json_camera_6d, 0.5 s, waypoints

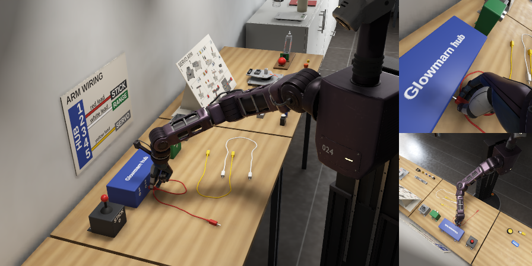R -161 184 1613, -32 94 9, 35 3 94, 9, tips 11 29 104, 20 49 105, 5 51 105, -8 36 47, -18 35 43. Base. Camera 1003, -4 -87 -50
{"arm": {"position": [-0.161, 0.184, 1.613], "rotation": [-0.879, -0.336, 0.339, 0.351, 0.026, 0.936], "gripper": 0.009, "thumb": [0.011, 0.029, 0.104], "index": [0.020, 0.049, 0.105], "middle": [0.005, 0.051, 0.105], "ring": [-0.008, 0.036, 0.047], "little": [-0.018, 0.035, 0.043]}, "base": [0.000, 0.000, 0.000]}

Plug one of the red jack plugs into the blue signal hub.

{"arm": {"position": [-0.164, 0.182, 1.611], "rotation": [-0.878, -0.337, 0.339, 0.351, 0.027, 0.936], "gripper": 0.000, "thumb": [0.019, 0.068, 0.081], "index": [0.016, 0.031, 0.096], "middle": [0.004, 0.032, 0.094], "ring": [-0.008, 0.035, 0.047], "little": [-0.018, 0.035, 0.044]}, "base": [0.000, 0.000, 0.000]}
